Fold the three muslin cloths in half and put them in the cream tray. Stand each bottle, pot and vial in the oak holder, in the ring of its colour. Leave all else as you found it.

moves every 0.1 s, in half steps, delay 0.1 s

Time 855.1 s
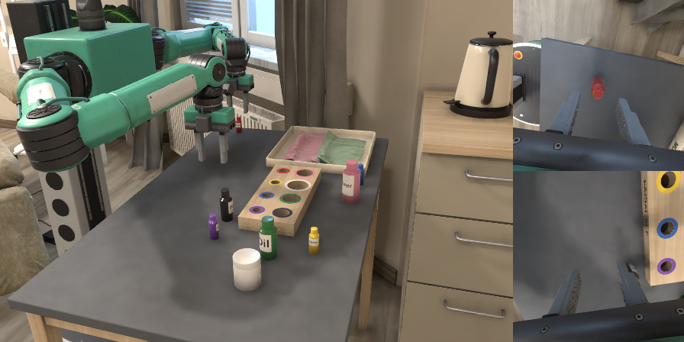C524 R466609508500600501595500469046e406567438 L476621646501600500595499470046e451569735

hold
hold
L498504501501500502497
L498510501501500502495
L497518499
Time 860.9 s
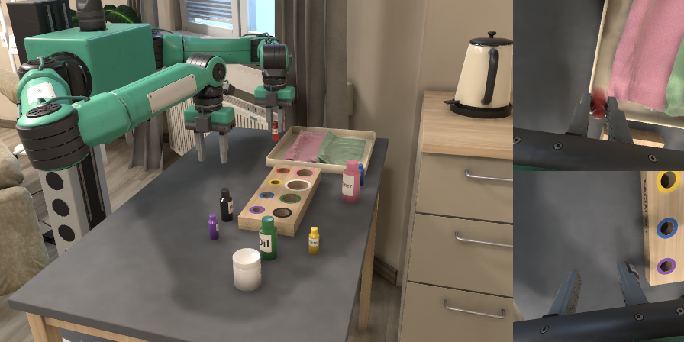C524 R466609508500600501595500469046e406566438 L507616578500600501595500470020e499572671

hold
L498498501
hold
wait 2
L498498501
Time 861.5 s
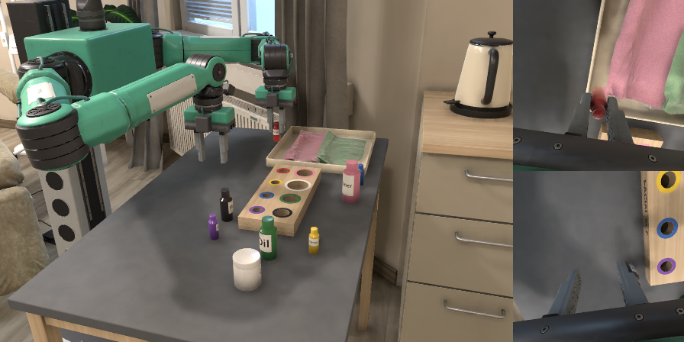C524 R466609508500600501595500469046e406566438 L507616577501600500595500470020e499571669

hold
L499498503
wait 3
B501496500
B505486500
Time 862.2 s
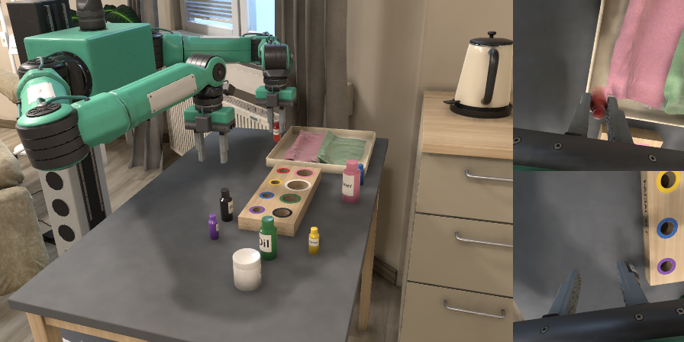C524 R466609508500600501595500469046e406566438 L508616577501600500595500470020e499571669

B511472500
B516459500
R499502491501500502500 L499500491 B519449500
B520446500
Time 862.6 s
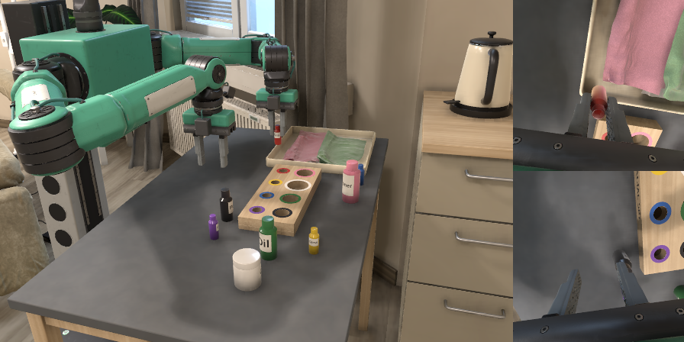C524 R467609498500600500595500469046e406566427 L508616567500600500595499470020e500571658

L498496501500500500500 B519449500
B516456500
B512467500
L497498507 B507482499
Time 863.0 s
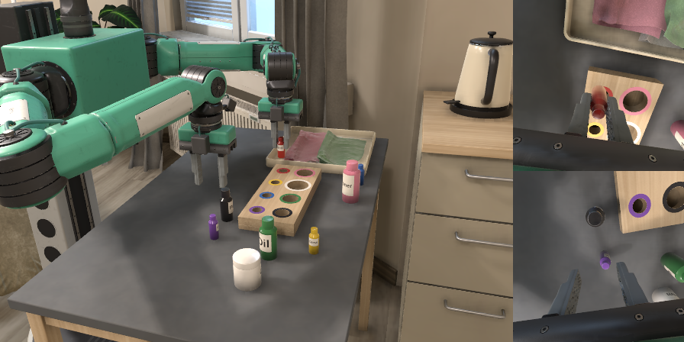C524 R468609473500600501595501469046e408566404 L510616543500600501595500470020e501571635

hold
hold
hold
hold
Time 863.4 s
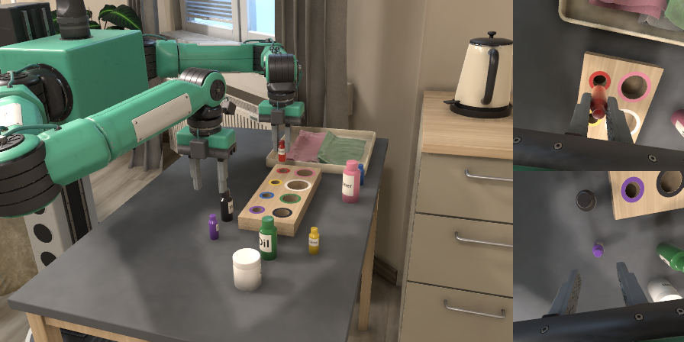C524 R468609469500600501595501469046e408566399 L510616539500600500595500470020e501571631

hold
hold
hold
hold
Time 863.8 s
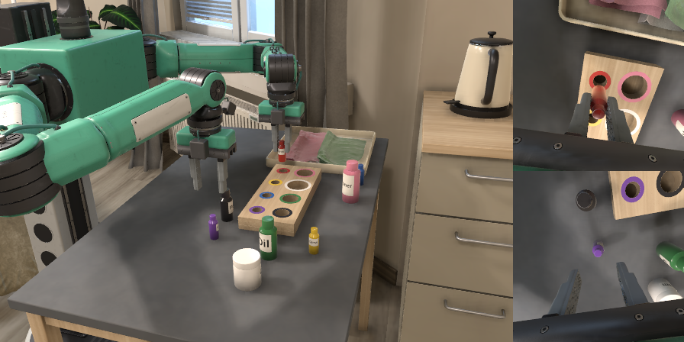C524 R468609469499600501595501469046e408566399 L510616538500600500595500470020e502571630

L499502503
L499508503
L499514503
L499518503
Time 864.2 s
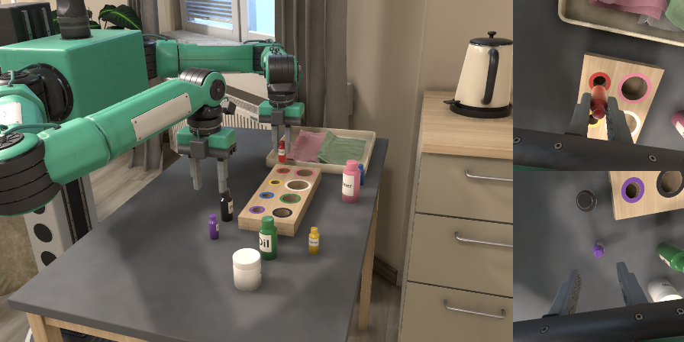C524 R468609469500600501595501469046e408566399 L510617538500600500595500470020e501572630

L500522504
L500520504
L499516503
L499510503
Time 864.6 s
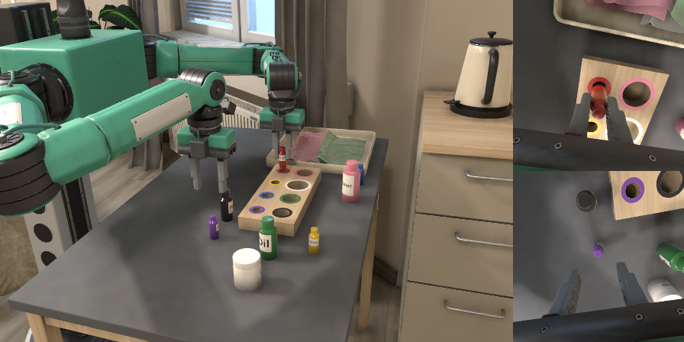C524 R468609469499600501595501469046e408566399 L510622539500600500595500470020e501574631

hold
hold
hold
L498500501
L498502501
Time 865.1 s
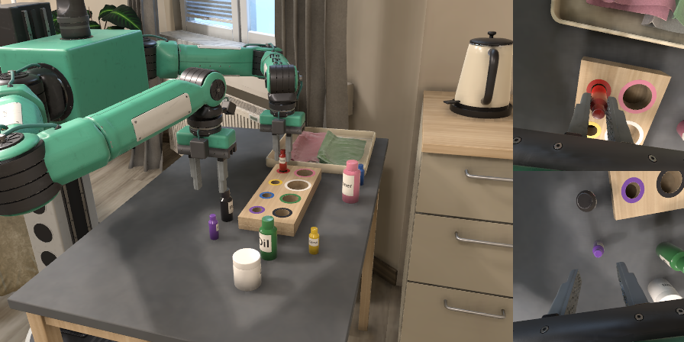C524 R468609469500600501595501469046e408566399 L510623539500600500595500470020e501575631

L497504499
L497504499
L498506501
L499506503
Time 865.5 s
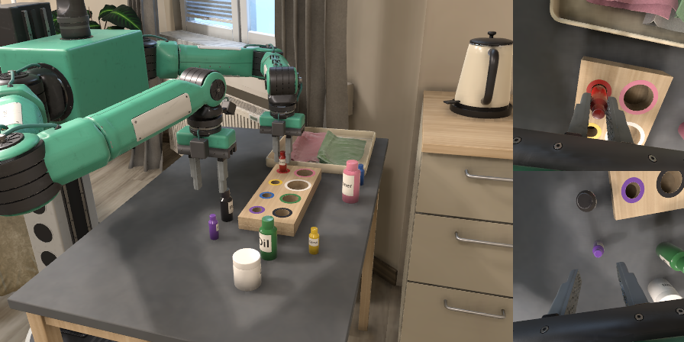C524 R468609469499600501595501469046e408566399 L510624539500600500595500470020e501576631

L499506503
L498506501
L498506501
L498506501
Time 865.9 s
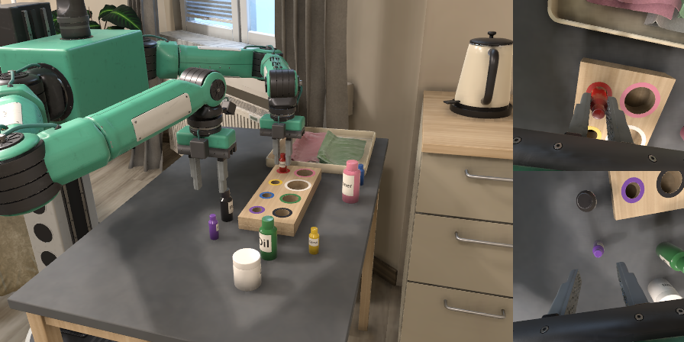C524 R468609469499600501595501469046e408566399 L510626539500600500595500470020e501576631

L498506501
L498506501
L498506501
L498506501
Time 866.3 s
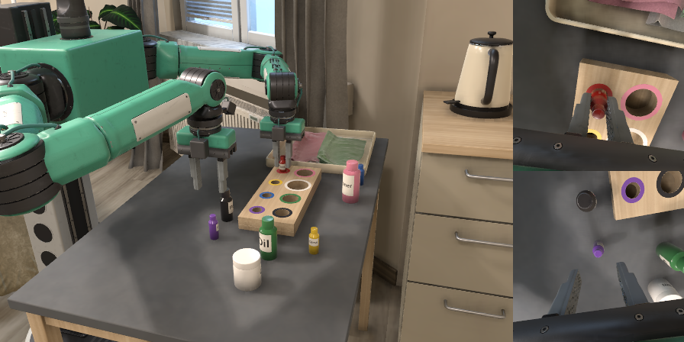C524 R468609469499600501595501469046e408566399 L510628539500600500595500470020e501577631

L498508501
L498508501
L498506501
L498498501
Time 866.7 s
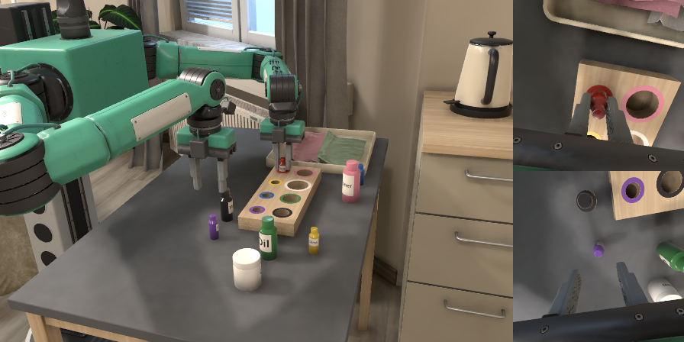C524 R468609469500600501595501469046e408566399 L510629539500600500595500470020e501578631

hold
hold
hold
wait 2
L498498501500500500513
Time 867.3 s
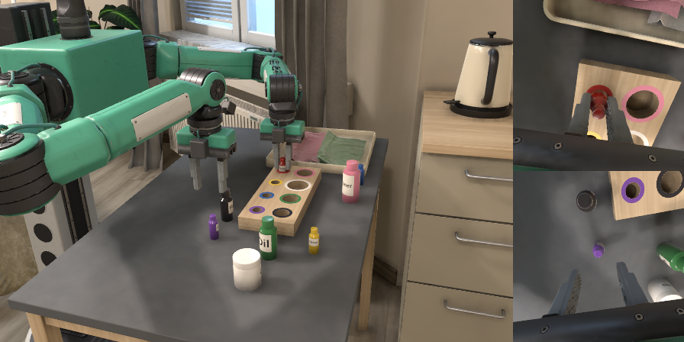C524 R468609469499600501595501469046e408566399 L510629539500600500595500470020e501578631

hold
hold
hold
L498494501
L498488501
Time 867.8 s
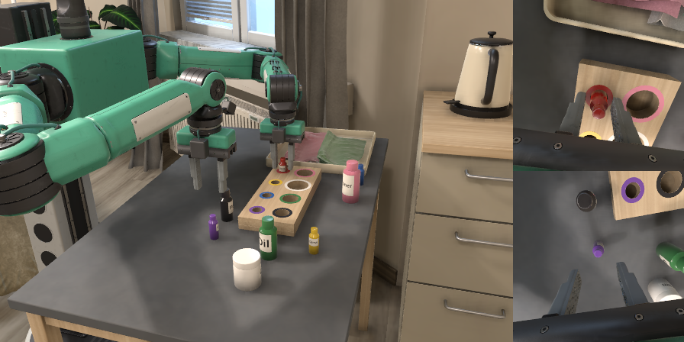C524 R468609469500600501595501469046e408566399 L510629539500600500595500470033e501578631

L498480501
L498470501
L498464501
L498462501
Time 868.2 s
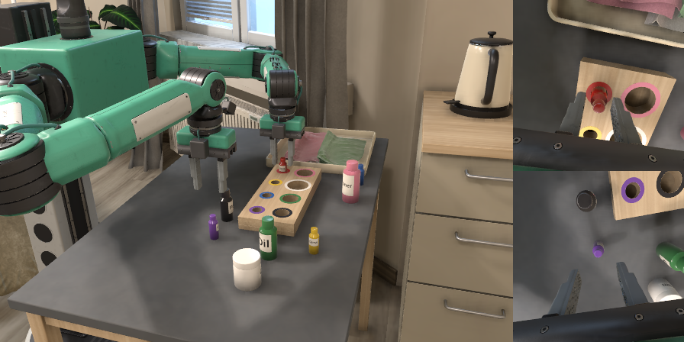C524 R468609469499600501595501469046e408566399 L510625539500600500595500470033e501576631

L498466501
L498474501
L498484501
hold
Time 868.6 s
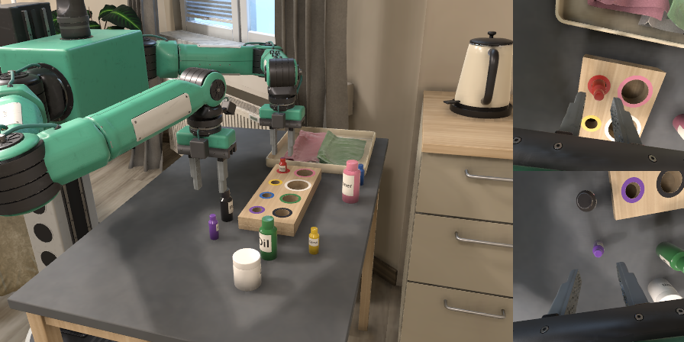C524 R468609469500600501595501469046e408566399 L510619539500600500595500470033e501573631

hold
hold
R498500501 L504496502
R498502501 L508494502
R498506501 L517492504
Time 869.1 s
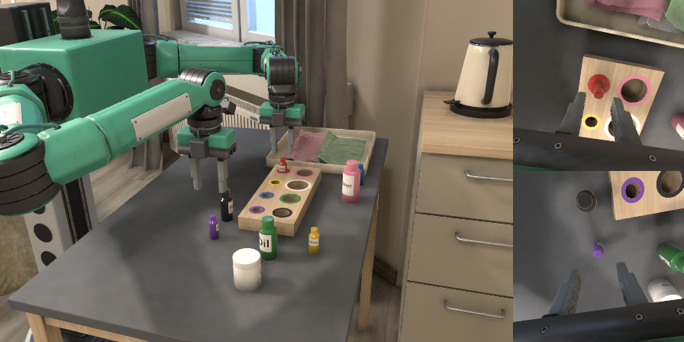C524 R468609469500600501595501469046e408566399 L510618539500600500595500470033e501573631

R498510501500500500497 L524492504500500500503
R498514504 L535490503
R498518504 L544488503
R499522503499498498500 L550486501
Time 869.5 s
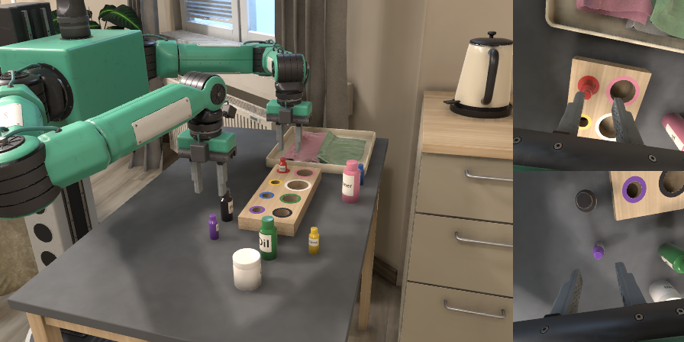C524 R468611469499600501595501469043e408567399 L516616539500600500595500470036e501572630

R498526501 L557488499499500498504
R497528502 L560490497e504490481
R497526502500500500497 L562494496e505488475
R498526501 L560496493500500500500
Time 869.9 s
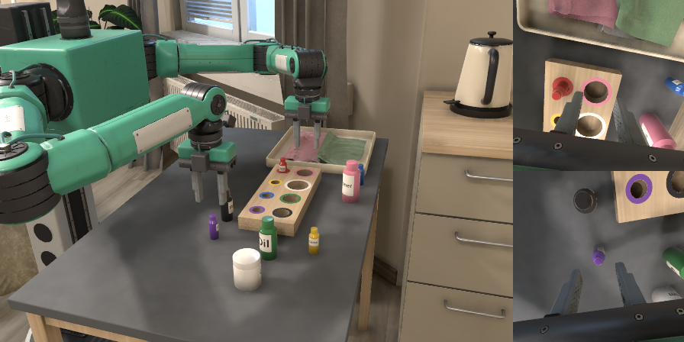C524 R468617469500600500595500470043e407570399 L528614539500600500595500470040e502571628

R498528501 L558500491
R498526501 L560502490
R498526501499500498497 L559506488499500498504
R498526501 L558510487
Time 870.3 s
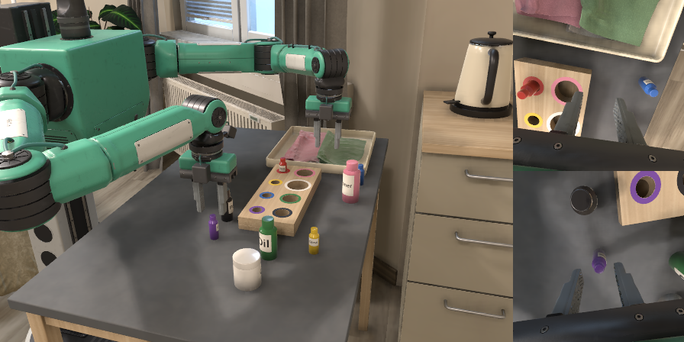C524 R468623469500600500595500470040e407573399 L541614537499600500595501470040e503569621

R498526501 L558512487
R498524501 L554514487
R498522501500500500497 L545514488
R498516501 L536512489
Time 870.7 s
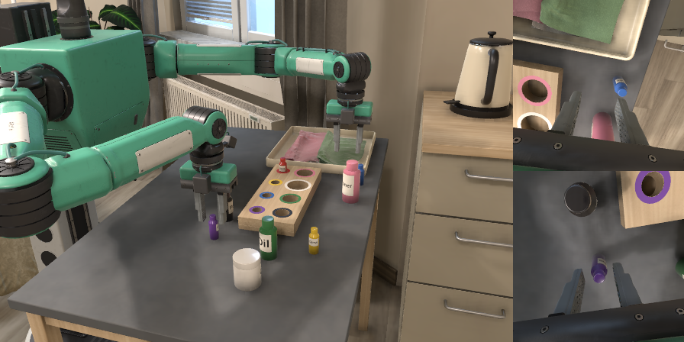C524 R468629469500600500595500470037e407575399 L554617534500600500595500470044e504570612

R499510503 L528508492
R498506501 L517504494
R498504501 L510502496
hold
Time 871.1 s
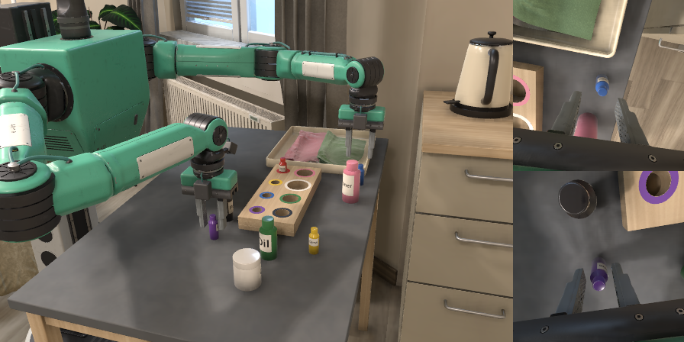C524 R468632469500600500595500470034e407577399 L560619532500600500595500470044e504571606

hold
R499498503500500500495
hold
R498498501500500500495
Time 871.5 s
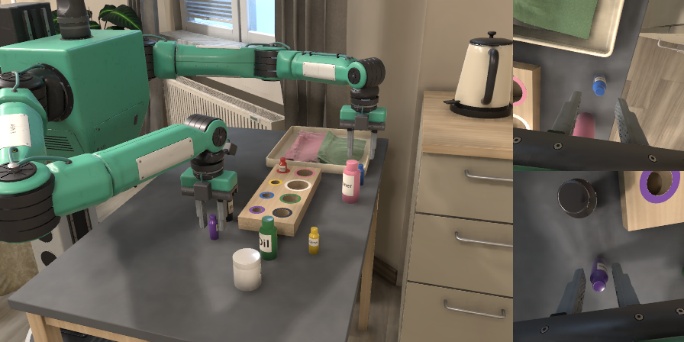C524 R468632469500600500595500470029e406577399 L561619532500600500595500470044e504571605

hold
R498498501500500500495
hold
R498498501500500500495
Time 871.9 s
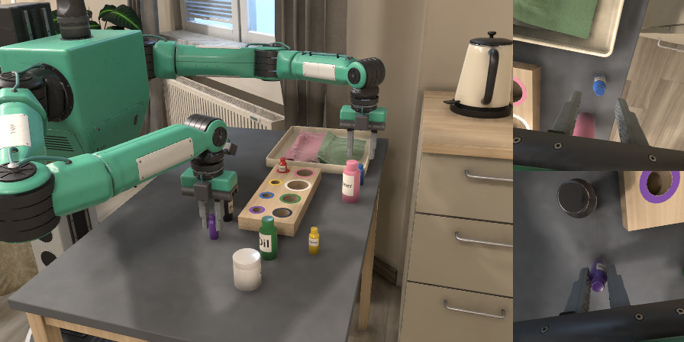C524 R468632469500600500595500470020e406577399 L561619532500600500595500470044e504571605

hold
R498498501500500500495
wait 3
R499494503 L499500503
R499492503
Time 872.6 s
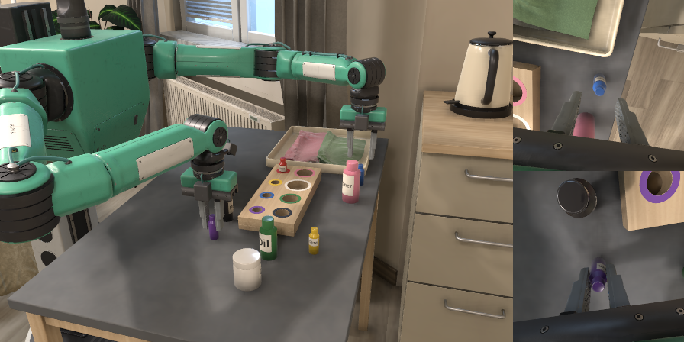C524 R468632469500600500595500470020e406577399 L561619532500600500595500470044e504571605

R499486503 L498502501
R498480501 L498504501e500494493
R498474501 L499506503e500498493
R499470503 L500504504500500500497
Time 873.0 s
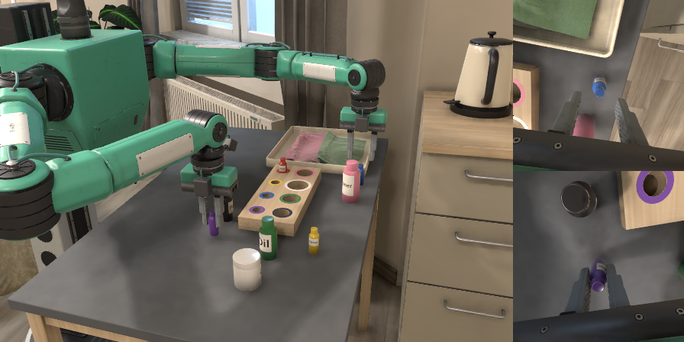C524 R468629469500600500595500470020e407576399 L561620532500600500595500470044e504570605

R502470503 L499510503
R505470504 L501510502
R514472503 L498512501
R523476507497500499500 L497510502
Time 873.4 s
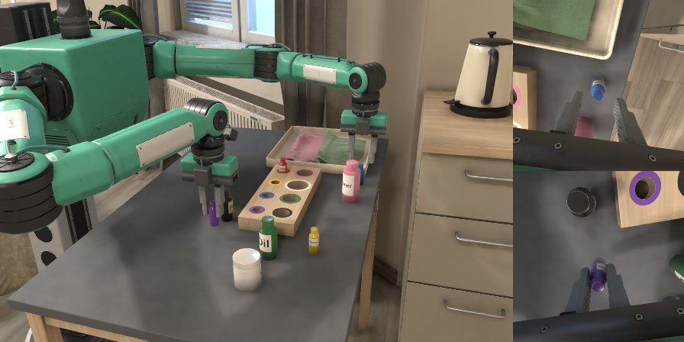C524 R469623469500600500595500470020e407574399 L562623532500600500595500470041e504571605

R533480510 L498510504
R542482514 L499512503500500500497
R544486517e538490519 L498512501
R541490519 L497512499
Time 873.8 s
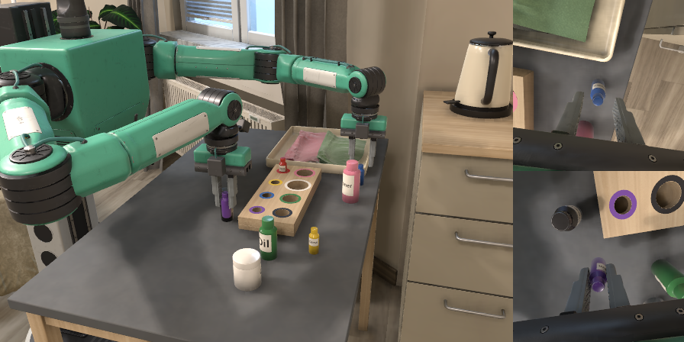C524 R477619472500600499595500470020e414572402 L562626532500600500595500470038e504573605

R536494522 L498510501
R533496529 L498510501
R532500532 L497510502
R531500534 L497510502500500500497
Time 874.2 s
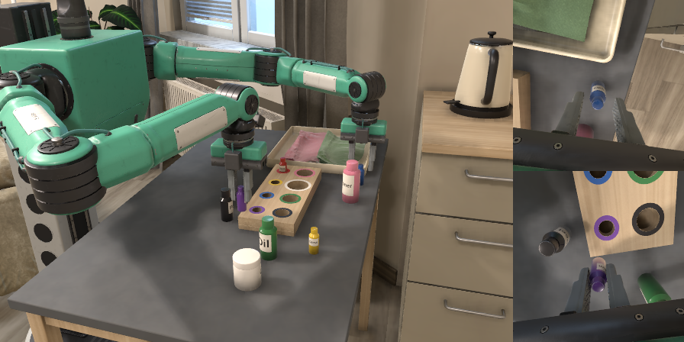C524 R485619476500600499595500470020e422571407 L562628532500600500595500470038e503574605

R526500533 L499510503
R521502529 L498510501
R514504522 L498510501
R509506518 L497508502
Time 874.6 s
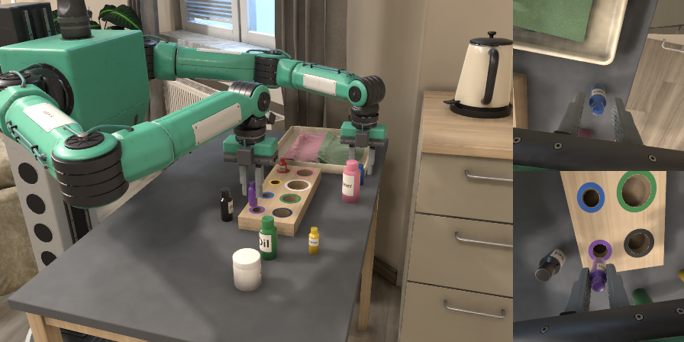C524 R490619483500600499595500470020e429571413 L562631532500600500595500470035e503576605

R505510511 L497506502
R503514508 L498506501
R500510504
R499506503
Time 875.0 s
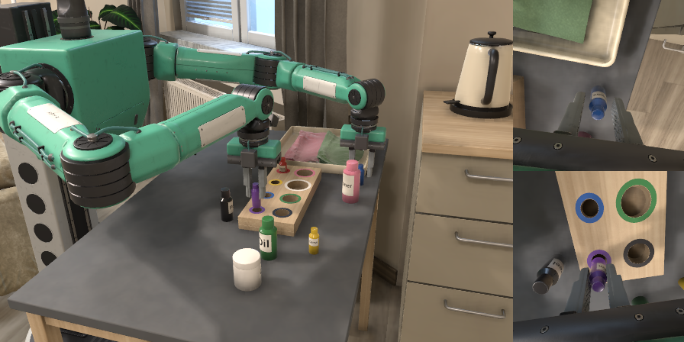C524 R492622485500600499595500470020e431572415 L562633532500600500595500470035e503577605

L498498501
hold
L497498502500498500495
hold
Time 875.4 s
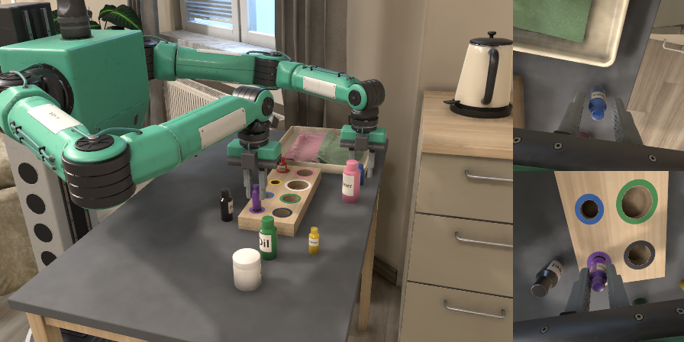C524 R492623485500600499595500470020e431573415 L562633532500600500595500470035e503577605

L498498501499500498495
hold
L498498501500500500495
hold
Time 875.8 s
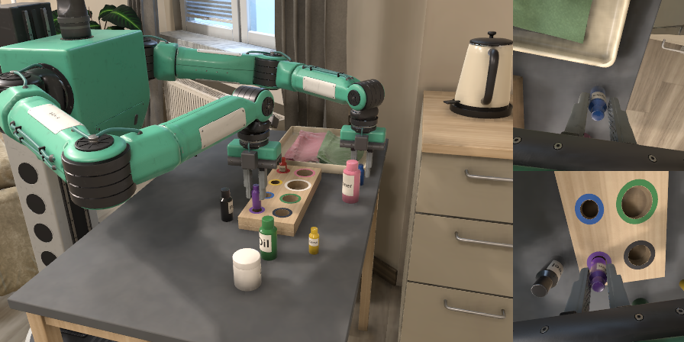C524 R492623485500600499595500470020e431573415 L562633532500600500595500470021e503577605

L498498501500500500495
hold
L498498501500500500495
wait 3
R497500499
R497502499
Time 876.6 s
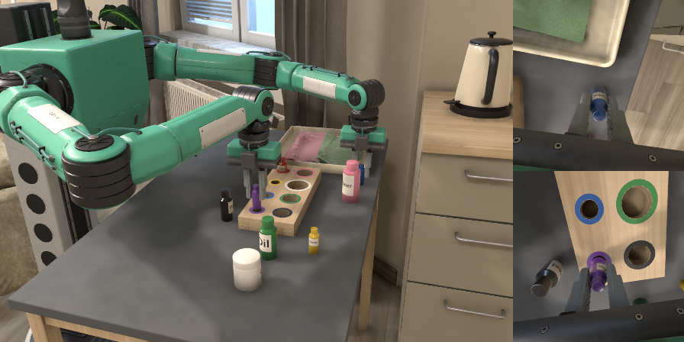C524 R492623485500600499595500470020e431573415 L562633532500600500595500470020e503577605

R497502499
R499502498
hold
hold
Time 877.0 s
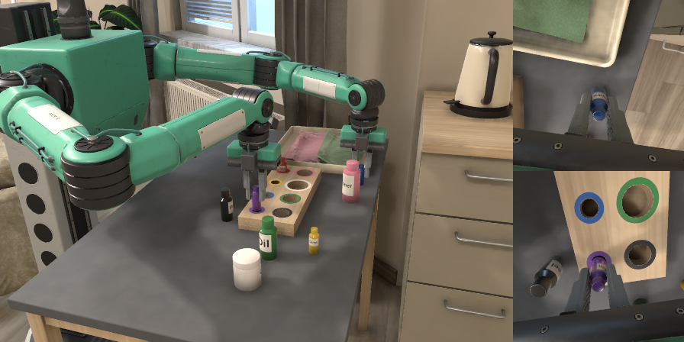C524 R492623485500600499595500470020e431573415 L562633532500600500595500470020e503577605

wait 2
R498500501
R498504501
R498506501
R498506501
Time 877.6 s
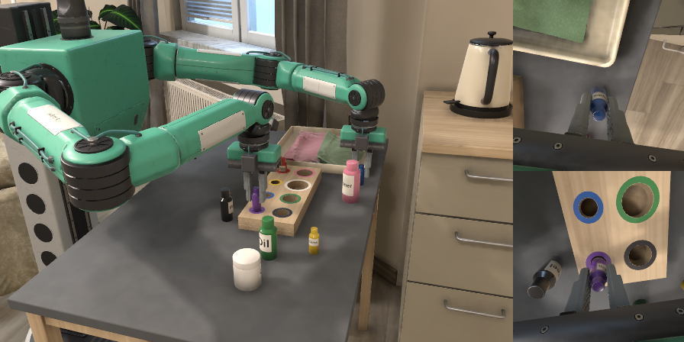C524 R492624484500600499595500470020e431574415 L562633532500600500595500470020e503577605

R497506502
R497506502
R498506501
R498506501
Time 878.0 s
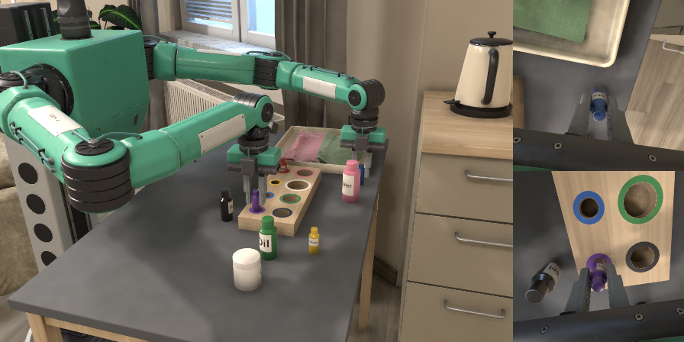C524 R492626485500600499595500470020e431575415 L562633532500600500595500470020e503577605

R498506501
R498506501
R498506501
R498506501
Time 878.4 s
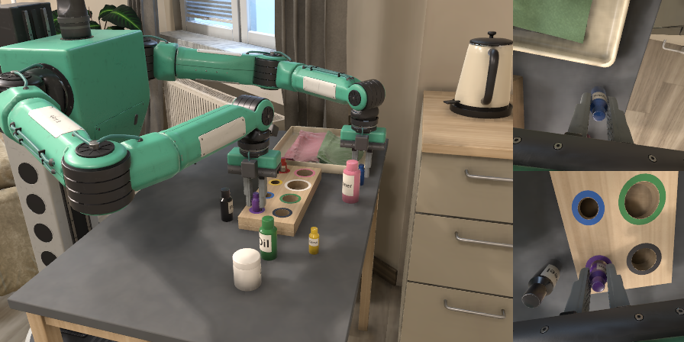C524 R492628485500600499595500470020e431575415 L562633532500600500595500470020e503577605

R498506501
R498506501
R498506501
R498498501
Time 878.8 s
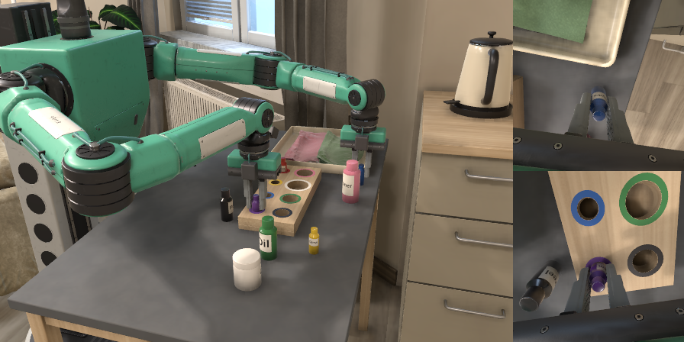C524 R492629485500600499595500470020e431576415 L562633532500600500595500470020e503577605

hold
hold
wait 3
R498498501500500500513
hold
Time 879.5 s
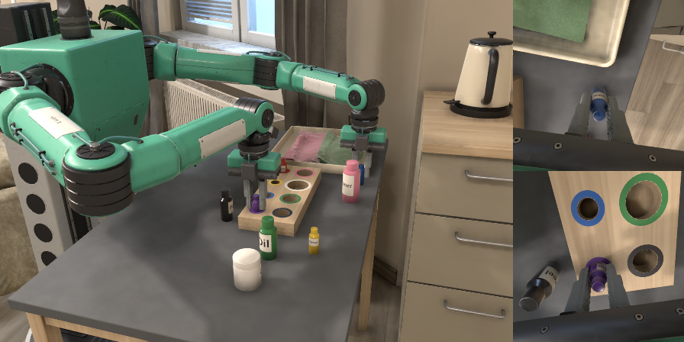C524 R492629485500600499595500470020e431576415 L562633532500600500595500470020e503577605

hold
hold
R498494501
R498488501
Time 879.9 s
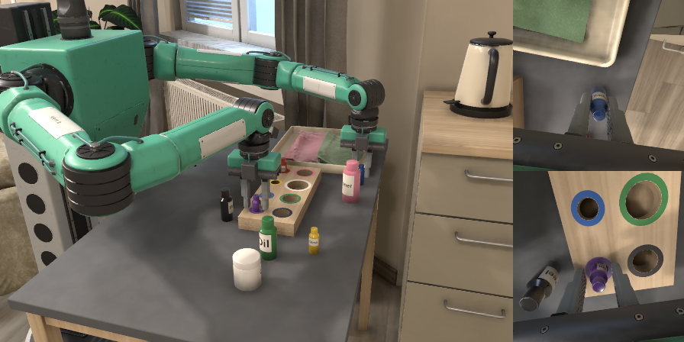C524 R492629485500600499595500470033e431576415 L562633532500600500595500470020e503577605

R498480501
R500470500
R500462500
R498460501
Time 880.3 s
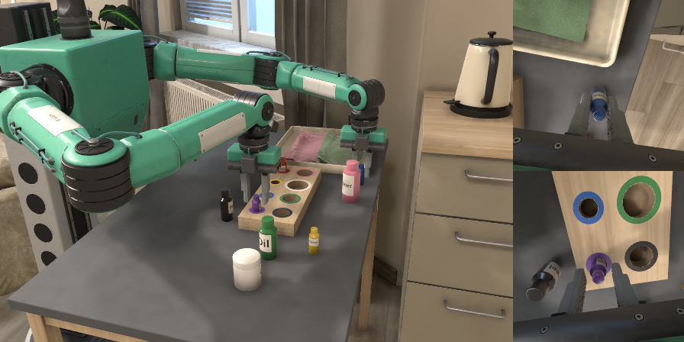C524 R492624485500600499595500470033e431574415 L562633532500600500595500470020e503577605

R498466501
R498474501
R498484501
hold
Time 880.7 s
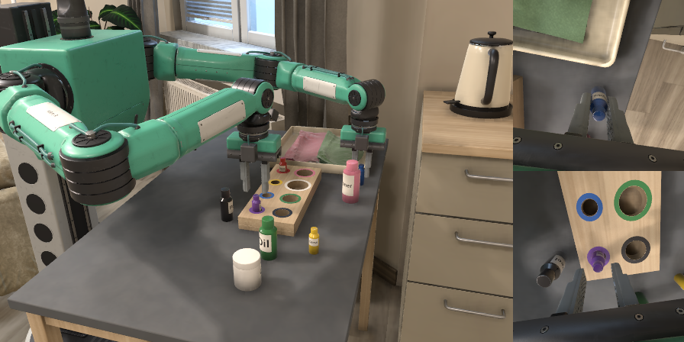C524 R492618485500600499595500470033e431571415 L562633532500600500595500470020e503577605

hold
hold
R502498499 L498494501
R506494494 L498490501
R510490486 L498482501
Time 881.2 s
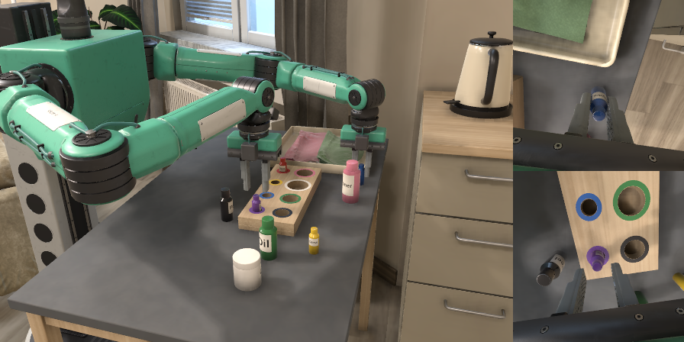C524 R492617484500600499595500470033e431571415 L562632532500600500595500470020e503577605

R516488480500500500503 L497476502
R522486474 L497468502
R527486468 L497464502
R533486462 L494462502
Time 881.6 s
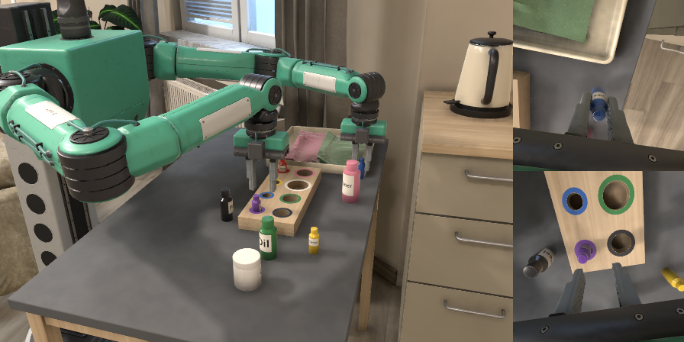C524 R496615479500600499595500470036e431570414 L562627532500600500595500470020e503575605

R536488460502500499504 L489462502
R538492459 L479464504
R537496457 L464466504
R538500459 L444468502
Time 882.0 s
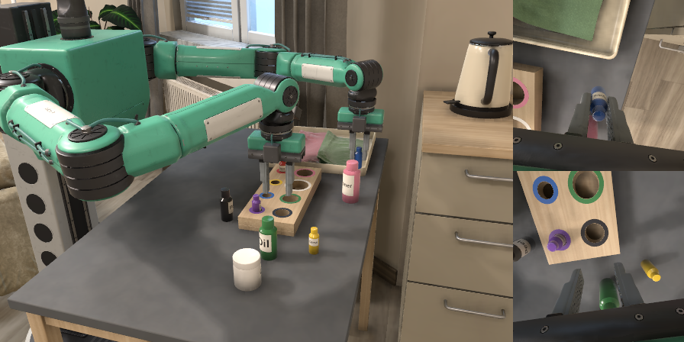C524 R504613471500600501595500470040e431569414 L559620532500600500595500470020e504572607

R538502459499500498503 L429470500e501492531
R538508459 L421474498e499494532
R535512459 L420480494e497498525
R533516462 L426490488e500502507
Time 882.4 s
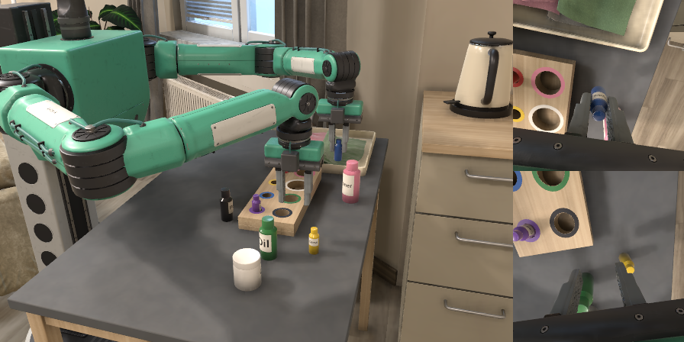C524 R513615462500600501595500470043e432569415 L544614532501600500595499470020e504570615

R530518465 L433496481
R525518472 L441498474
R519512478498500501503 L441498467
R510508486 L440500462
